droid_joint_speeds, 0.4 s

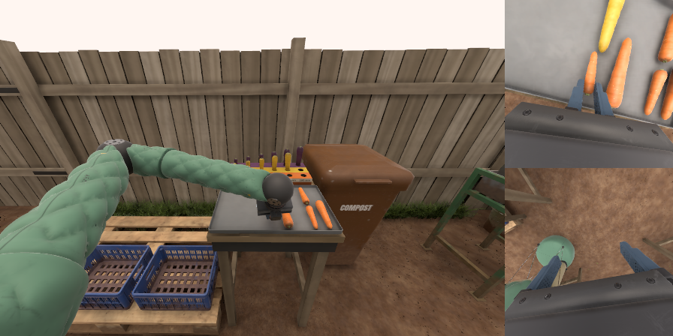R joints 34 126 -26 124 122 -85 14, 425 -606 294, 0 0 -100, 0 -100 0, 110. L joints 94 36 -96 131 -117 92 -68, 627 46 53, 45 8 -89, 28 -96 6, 19. Torso joints 510. Base. Head 12 27. Camera 147 15 499, 87 19 -46, 21 -98 0

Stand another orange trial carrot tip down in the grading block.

[0.00, 0.00, -0.01, 0.00, 0.00, 0.00, 0.00, 0.00, -0.03, 0.26, 0.27, -0.35, 0.68, -0.19, -0.29, 0.87, 0.000, 0.000, 0.000, 0.000, 0.00, 0.00]
